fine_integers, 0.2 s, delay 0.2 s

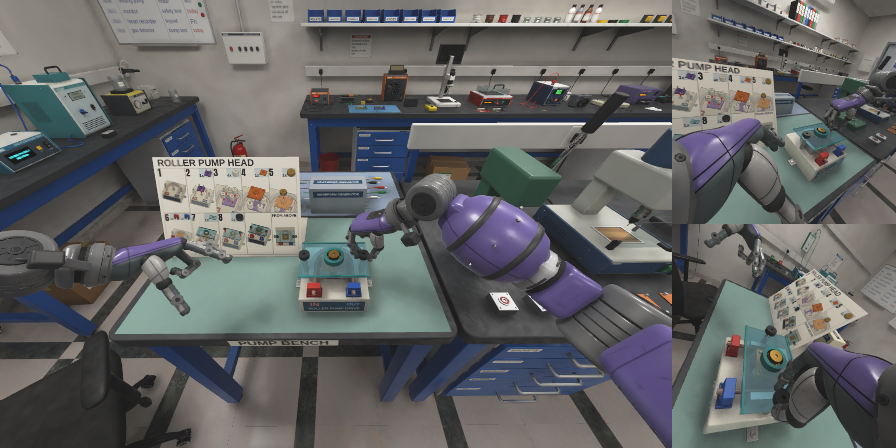R 497 -66 129, -1 0 -100, 52 86 0, 17, tips 15 30 124, 25 60 126, 6 63 125, -10 43 56. L 382 247 184, -18 -68 -71, -97 25 1, 96, tips 15 12 123, 23 -104 125, 7 -106 125, -10 -41 66. Base. Head 0 41. Camera 134 0 546, 75 0 -66, 0 -100 0
49749,-6646,12907,-8397,-30208,4,1693,1491,2990,12436,2468,6018,12561,577,6347,12475,-995,4321,5589,38245,24712,18445,15038,-19361,6125,9600,1501,1201,12306,2339,-10430,12479,657,-10608,12550,-987,-4057,6627,0,0,0,13,7217

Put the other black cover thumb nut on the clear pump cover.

49825,-6717,12787,-18849,-25048,46,198,1699,4589,11937,2175,5044,12254,577,5702,12275,-994,4329,5592,40524,21250,17824,17331,-19332,5065,7154,1514,-605,12439,2337,-9179,12497,651,-8928,12548,-987,-4057,6594,12,7,3,5,7215
